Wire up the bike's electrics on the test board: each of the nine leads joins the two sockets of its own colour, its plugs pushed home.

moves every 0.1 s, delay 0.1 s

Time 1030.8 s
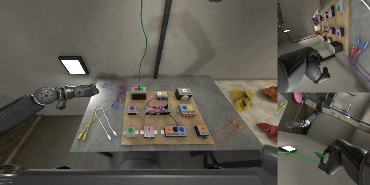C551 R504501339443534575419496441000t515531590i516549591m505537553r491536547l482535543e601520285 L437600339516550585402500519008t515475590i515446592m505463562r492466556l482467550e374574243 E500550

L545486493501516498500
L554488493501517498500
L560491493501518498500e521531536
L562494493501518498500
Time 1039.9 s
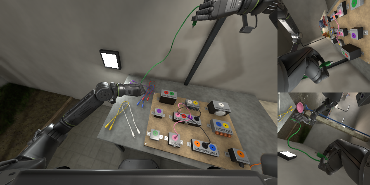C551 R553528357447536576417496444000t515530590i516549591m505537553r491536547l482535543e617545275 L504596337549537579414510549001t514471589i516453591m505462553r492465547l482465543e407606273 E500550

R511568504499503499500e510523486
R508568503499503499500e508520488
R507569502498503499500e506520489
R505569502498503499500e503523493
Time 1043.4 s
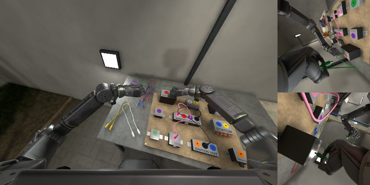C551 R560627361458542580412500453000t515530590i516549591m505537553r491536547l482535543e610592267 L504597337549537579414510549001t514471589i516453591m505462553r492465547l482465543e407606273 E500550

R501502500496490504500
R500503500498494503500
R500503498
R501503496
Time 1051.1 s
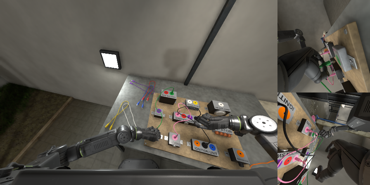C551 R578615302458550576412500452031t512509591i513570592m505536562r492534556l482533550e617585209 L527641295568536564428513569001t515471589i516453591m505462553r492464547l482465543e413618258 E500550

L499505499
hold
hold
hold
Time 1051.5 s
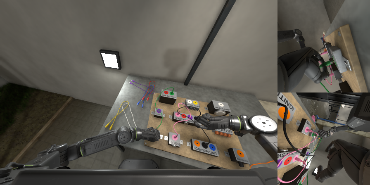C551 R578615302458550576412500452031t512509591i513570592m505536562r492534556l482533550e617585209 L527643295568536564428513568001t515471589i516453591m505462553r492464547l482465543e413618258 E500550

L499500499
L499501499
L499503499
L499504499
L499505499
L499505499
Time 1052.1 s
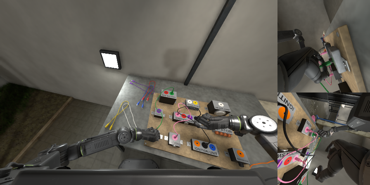C551 R578615302458550576412500452031t512509591i513570592m505536562r492534556l482533550e617585209 L527644295568536564428513568001t515471589i516453591m505462553r492464547l482465543e413618259 E500550

L499505499
L499506499
hold
hold
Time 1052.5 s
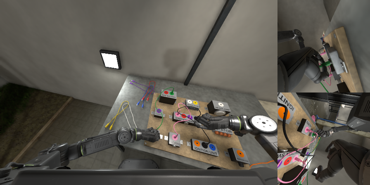C551 R578615302458550576412500452031t512509591i513570592m505536562r492534556l482533550e617585209 L527645295568536564428513568001t513471589i516453591m505462553r492464547l482465543e413618259 E500550

hold
hold
L499503500t506479487i505520484
Lt506477485i505522482
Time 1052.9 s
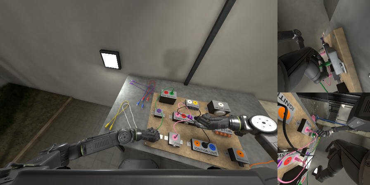C551 R578615302458550576412500452031t512509591i513570592m505536562r492534556l482533550e617585209 L527645295568536564428513568001t513471589i516453591m505462553r492464547l482465543e413618259 E500550

L499505500t506476483i506523481
L499506500
L498507500t507476484
L498506500
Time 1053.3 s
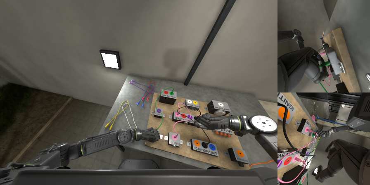C551 R578615302458550576412500452031t512509591i513570592m505536562r492534556l482533550e617585209 L527646296568536564428513568000t513470589i516453590m505462553r492464547l482465543e413618260 E500550

L498505500
hold
hold
hold
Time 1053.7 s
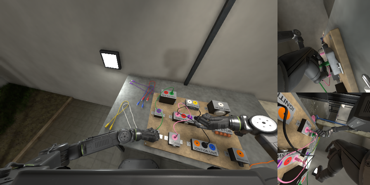C551 R578615303458550576412500452031t512509591i513570592m505536562r492534556l482533550e617585210 L527647296568536564428513568000t513470589i516453591m505462553r492464547l482465543e413618260 E500550

L499502499t507478485i506522483
L499499499t506482489i504519487m500500499r499500499
L499497499t505486493i503515491r499499499
L499496499t505491496i502511495
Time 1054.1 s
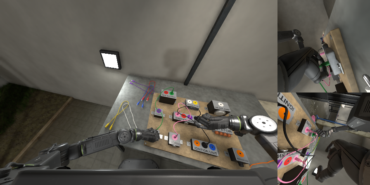C551 R578615302458550576412500452031t512509591i513570592m505536562r492534556l482533550e617585209 L527646296568536564428513568000t514470589i516453591m506462552r491464547l482465542e413618260 E500550

L499496499t504492497i502509496
L499495499t503494498i501508496
Lt502494498i500507496
Lt501495498
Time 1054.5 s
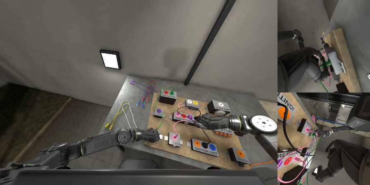C551 R578615302458550576412500452031t512509591i513570592m505536562r492534556l482533550e617585209 L527645295568536564428513568002t516472591i516453592m506462552r491463546l482465542e413617259 E500550

Li500506497m500500501
Lt500495498i500505497r500501501
Ll500500501
Lt500495498i501504498m500500501
Lt500498499i501502499
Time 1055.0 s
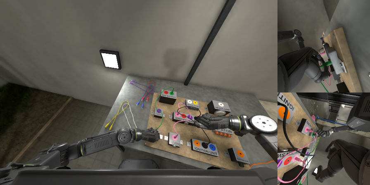C551 R578615302458550576412500452031t512509591i513570592m505536562r492534556l482533550e617585209 L527645295568536564428513568002t517473591i516453592m505462553r491464547l481465543e413617259 E500550

Lt500499500i500501500m500500499r500499499l500500499
Lt500501500i500499500m500500499
Lt499501500i499498500
Lt500502499i500498499
Lt500503499i500497499
Lt499508499i499491499m500501504r500500502l500500501
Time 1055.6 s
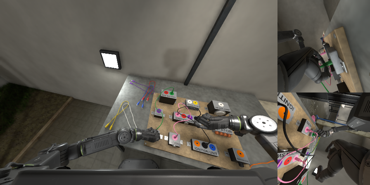C551 R578615302458550576412500452031t512509591i513570592m505536562r492534556l482533550e617585209 L527645295568536564428513568006t517475591i515450592m506462552r491463547l481465542e413617259 E500550

Lt497512501i498486500m500502506r500502505l501502504
Lt497514502i498483500m500501507r500502506l501501503
Lt497510500i498488500m500500505r500501503l501501505
Lm500499504r500500502
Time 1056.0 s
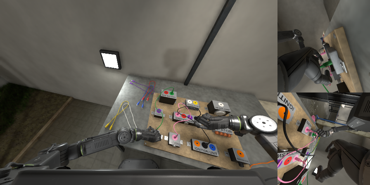C551 R578615302458550576412500452031t512509591i513570592m505536562r492534556l482533550e617585209 L527645295568536564428513568026t514488592i513434592m506464559r491465552l482466545e413617259 E500550

Lr500500502
hold
Lr500500502l500500501
L496496498l500500501
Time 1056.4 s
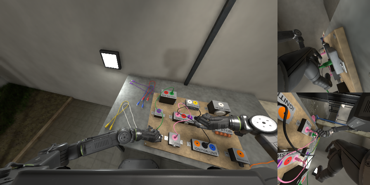C551 R578615302458550576412500452031t512509591i513570592m505536562r492534556l482533550e617585209 L527645295568536564428513568032t513491591i513431591m505463562r491465554l482467549e413617259 E500550

L491489495
L484480495500498500500r500501501
L476471496500496501500
L468464502500494502500
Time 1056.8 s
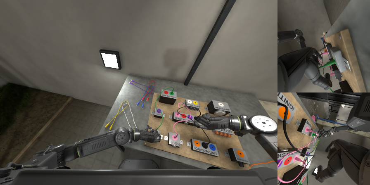C551 R578615302458550576412500452031t512509591i513570592m505536562r492534556l482533550e617585209 L523640294566537565427513567032t513491591i513431591m505463562r491466555l482467549e409616256 E500550

L460459509500492503500
L453459516500490503500
L449461521500490503500e466477486
L447464524500490502500
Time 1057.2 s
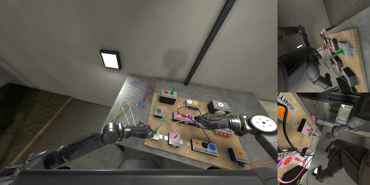C551 R578615302458550576412500452031t512509591i513570592m505536562r492534556l482533550e617585209 L509627299558539571420510560032t513491591i513431591m505463562r491466555l482467549e399611250 E500550

L446467526500490502500
L445471528499490502500
L444473530499491503500
L443475531499491503500
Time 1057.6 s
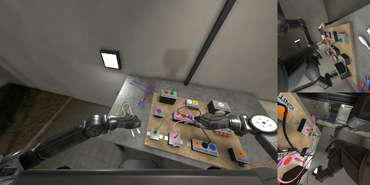C551 R578615302458550576412500452031t512509591i513570592m505536562r492534556l482533550e617585209 L491617308549542576414509551032t513491591i513431591m505463562r491466555l482467549e386598250 E500550

L443477532500491503500
L443479532500490502500
L442481532500490502500
L442482532499490503500
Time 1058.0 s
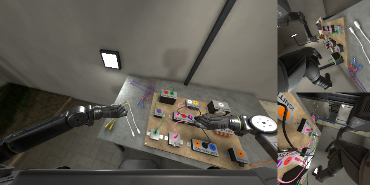C551 R578615302458550576412500452031t512509591i513570592m505536562r492534556l482533550e617585209 L472610319540544580409506542032t513491591i513431591m505463562r491466555l482467549e377580249 E500550

L442483533499490503500
L442484533499489503500
L442485533499488503500
L445487531498488503500
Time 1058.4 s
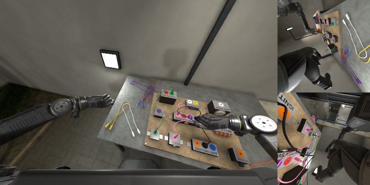C551 R578615302458550576412500452031t512509591i513570592m505536562r492534556l482533550e617585209 L453605330529547584405503531032t513491591i513431591m505463562r491466555l482467549e373570245 E500550

L451488528498489503500
L460490523498490502500
L470492517499491502500
L481494511499493502500
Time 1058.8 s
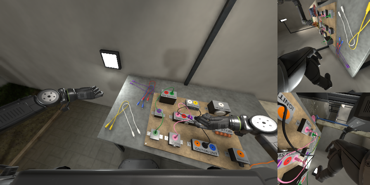C551 R578615302458550576412500452031t512509591i513570592m505536562r492534556l482533550e617585209 L438602339518549585402501520032t513491591i513431591m505463562r491466555l482467549e372565244 E500550

L490497505
hold
hold
hold
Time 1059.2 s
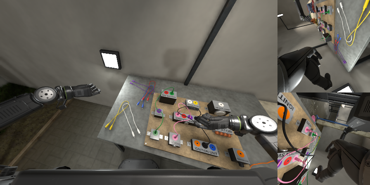C551 R578615302458550576412500452031t512509591i513570592m505536562r492534556l482533550e617585209 L435601340514550585401500516032t513491591i513431591m505463562r491466555l482467549e372564244 E500550

hold
B500501497
B500502490
B499504479
B499506467
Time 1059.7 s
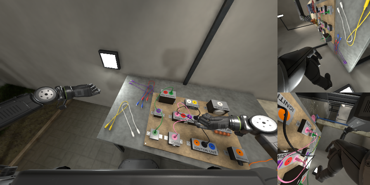C551 R578615302458550576412500452031t512509591i513570592m505536562r492534556l482533550e617585209 L435601340514550585401500516032t513491591i513431591m505463562r491466555l482467549e372564244 E500550

B499509456
B499510446
L499499499 B498512438
B498513431
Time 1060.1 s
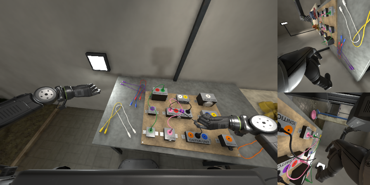C551 R578615302458550576412500452031t512509591i513570592m505536562r492534556l482533550e617585209 L435601340514550585401500516032t513491591i513431591m505463562r491466555l482467549e372564244 E500550

B498515425
B499515421
B499516419
B499516419
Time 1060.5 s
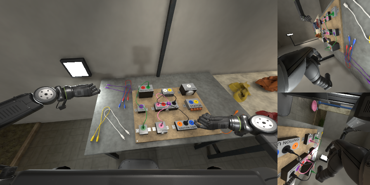C551 R578615302458550576412500452031t512509591i513570592m505536562r492534556l482533550e617585209 L435601340514550585401500516032t513491591i513431591m505463562r491466555l482467549e372564245 E500550

B498515421
B498514424
B498514429
B499513435
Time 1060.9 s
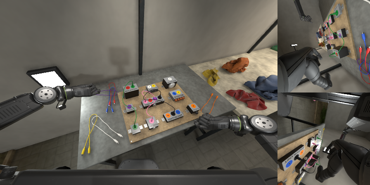C551 R578615302458550576412500452031t512509591i513570592m505536562r492534556l482533550e617585209 L435601340514550585401500516032t513491591i513431591m505463562r491466555l482467549e372564244 E500550

B499511443
B499509452
B499507463
B499505474
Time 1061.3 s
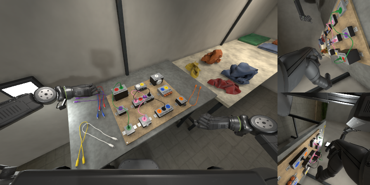C551 R578615302459550576412500452031t512509591i513570592m505536562r492534556l482533550e618585209 L435601340514550585401500516032t513491591i513431591m505463562r491466555l482467549e372564244 E500550

B499503485
hold
hold
hold
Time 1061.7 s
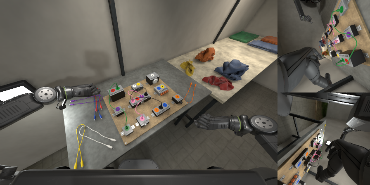C551 R578615302459550576412500452031t512509591i513570592m505536562r492534556l482533550e617585209 L435601340514550585401500516032t513491591i513431591m505463562r491466555l482467549e372564244 E500550

hold
L500498500498499500500t500501501i500498502
L499497501495497501500t500507508i500492509
L498497502490495501500t500510512i500487513
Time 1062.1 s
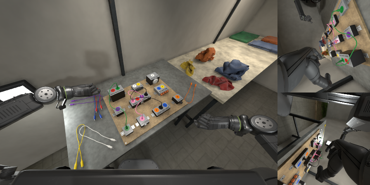C551 R578615302459550576412500452031t512509591i513570592m505536562r492534556l482533550e617585209 L435601341513552585401500515035t513493593i512427595m505463562r491466555l482467549e372564245 E500550

L497500504486493502500t499510511i500490510
L495504507483491502500t501507506
L493508509480489502500t501503502
L492511511479488501500t500501501i500500501
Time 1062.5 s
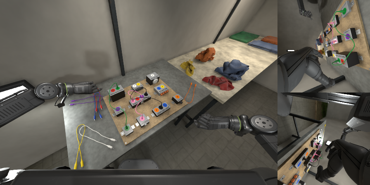C551 R578615302459550576412500452031t512509591i513570592m505536562r492534556l482533550e617585209 L434602342505566575400500506051t513504604i512417605m505463562r491466555l482467549e373567249 E500550

L491514512478487500500t499501500
L490518512478488499500
L490521512478488499500
L490525512478488498500
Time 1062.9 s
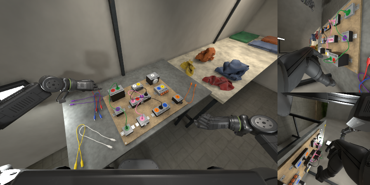C551 R578615302459550576412500452031t512509591i513570592m505536562r492534556l482533550e617585209 L430609346496583556400501492052t512504604i512417605m505463562r491466555l482467549e376574256 E500550

L490527513478488498500
L490531512478488497500
L490535512478488496500
L490540511479488495500
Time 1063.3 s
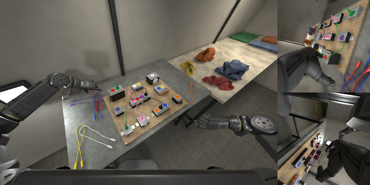C551 R578615302459550576412500452031t512509591i513570592m505536562r492534556l482533550e617585209 L427619350493594532402500479052t512505604i512417606m505463562r491466555l482467549e381580264 E500550

L491544510479488494500
L492549509479488494500
L493553507480488493500
L495553503482489494500
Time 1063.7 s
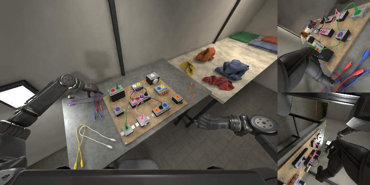C551 R578615302459550576412500452031t512509591i513570592m505536562r492534556l482533550e617585209 L424635353498600508406501466052t512505604i512417606m505463562r491466555l482467549e389587272 E500550

L497549499485491494500
L500539496489494496500
L501530494493496498500
L501518494497498499500
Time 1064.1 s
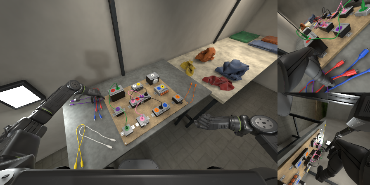C551 R578615302459550576412500452031t512509591i513570592m505536562r492534556l482533550e617585208 L424649352504600492409500458052t512505604i512417606m505463562r491466555l482467549e395592275 E500550

hold
L500502498
hold
hold
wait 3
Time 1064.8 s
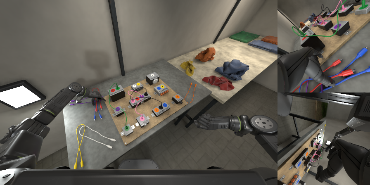C551 R578615302458550576412500452031t512509591i513570592m505536562r492534556l482533550e617585209 L424652351504600492410500457052t512505604i512417606m505463562r491466555l482467549e395593275 E500550

L500499500
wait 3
L500500499494500498500t500498500i500502500l500501501
L499500499488500495500t500494496i500507493
L500500499484500493500t500489489i500511488e518492527
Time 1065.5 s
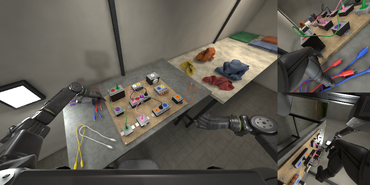C551 R578615302458550576412500452031t512509591i513570592m505536562r492534556l482533550e617585209 L424652351505599489410500457050t512503604i512419606m505463562r491466555l482467550e397593278 E500550

L501499500484500492500t500488487i500510486
L501499499488500494500t501490489i501509491e514489522
Lt501490495i501510497
L500499497t501490498i501510499
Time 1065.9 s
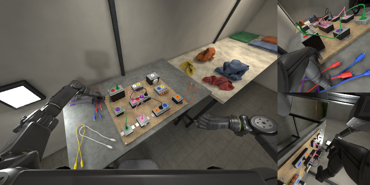C551 R578616302459550576412500452031t512509591i513570592m505536562r492534556l482533550e617585208 L424652351513595472410500457029t513489591i513433592m505463562r491466555l482468550e402590285 E500550

L500498496t501488500i501512500e497496500
L500499496t501491500i501505500e495495499
Li501505500e496495500
L501500497t500497500
